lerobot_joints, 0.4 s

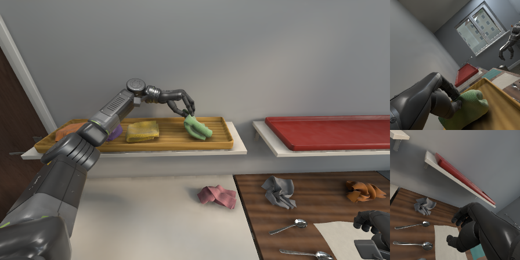R joints 38 61 -41 135 25 -77 60, 451 -240 302, 34 0 -94, 94 0 34, 30, tips 15 24 124, 21 69 125, 4 69 125, -12 70 121, -28 72 110. L joints 78 53 -51 57 134 -74 -64, 581 323 471, 28 -55 -78, -35 70 -62, 3, tips 17 -34 123, 21 -52 126, 5 -53 127, -12 -47 122, -28 -49 109. Torso joints 394. Base. Head 27 30. Camera 73 42 732, 77 39 -50, 45 -89 0
{"right_j1.pos": 38.5, "right_j2.pos": 60.6, "right_j3.pos": -41.3, "right_j4.pos": 134.6, "right_j5.pos": 24.9, "right_j6.pos": -76.8, "right_j7.pos": 60.1, "right_grip.pos": 32, "right_thumb_x.pos": 15.0, "right_thumb_y.pos": 23.9, "right_thumb_z.pos": 124.4, "right_index_x.pos": 21.0, "right_index_y.pos": 69.4, "right_index_z.pos": 125.2, "right_middle_x.pos": 4.0, "right_middle_y.pos": 69.5, "right_middle_z.pos": 125.4, "right_ring_x.pos": -12.3, "right_ring_y.pos": 69.9, "right_ring_z.pos": 121.3, "right_little_x.pos": -27.5, "right_little_y.pos": 72.0, "right_little_z.pos": 109.5, "left_j1.pos": 78.0, "left_j2.pos": 53.5, "left_j3.pos": -50.8, "left_j4.pos": 57.1, "left_j5.pos": 134.1, "left_j6.pos": -73.7, "left_j7.pos": -63.7, "left_grip.pos": 3, "left_thumb_x.pos": 17.1, "left_thumb_y.pos": -34.4, "left_thumb_z.pos": 123.4, "left_index_x.pos": 21.2, "left_index_y.pos": -51.8, "left_index_z.pos": 126.0, "left_middle_x.pos": 5.3, "left_middle_y.pos": -53.0, "left_middle_z.pos": 127.2, "left_ring_x.pos": -12.3, "left_ring_y.pos": -47.3, "left_ring_z.pos": 122.0, "left_little_x.pos": -27.5, "left_little_y.pos": -48.6, "left_little_z.pos": 109.3, "t1.pos": 394.5, "forward.pos": 0.0, "left.pos": 0.0, "turn_left.pos": 0.0, "pan.pos": 27.0, "tilt.pos": 30.0}

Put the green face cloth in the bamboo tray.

{"right_j1.pos": 38.5, "right_j2.pos": 60.5, "right_j3.pos": -41.3, "right_j4.pos": 134.6, "right_j5.pos": 24.9, "right_j6.pos": -76.8, "right_j7.pos": 60.1, "right_grip.pos": 32, "right_thumb_x.pos": 15.3, "right_thumb_y.pos": 23.9, "right_thumb_z.pos": 124.2, "right_index_x.pos": 20.9, "right_index_y.pos": 70.2, "right_index_z.pos": 125.1, "right_middle_x.pos": 3.9, "right_middle_y.pos": 69.4, "right_middle_z.pos": 125.4, "right_ring_x.pos": -12.3, "right_ring_y.pos": 70.1, "right_ring_z.pos": 121.4, "right_little_x.pos": -27.5, "right_little_y.pos": 72.4, "right_little_z.pos": 109.0, "left_j1.pos": 74.5, "left_j2.pos": 56.3, "left_j3.pos": -48.1, "left_j4.pos": 56.4, "left_j5.pos": 137.0, "left_j6.pos": -76.1, "left_j7.pos": -67.1, "left_grip.pos": 0, "left_thumb_x.pos": 18.9, "left_thumb_y.pos": -61.8, "left_thumb_z.pos": 111.6, "left_index_x.pos": 18.8, "left_index_y.pos": -31.6, "left_index_z.pos": 116.7, "left_middle_x.pos": 5.0, "left_middle_y.pos": -41.7, "left_middle_z.pos": 120.7, "left_ring_x.pos": -12.2, "left_ring_y.pos": -47.7, "left_ring_z.pos": 121.8, "left_little_x.pos": -27.7, "left_little_y.pos": -49.3, "left_little_z.pos": 109.3, "t1.pos": 394.5, "forward.pos": 0.1, "left.pos": -0.1, "turn_left.pos": 0.0, "pan.pos": 27.0, "tilt.pos": 30.0}
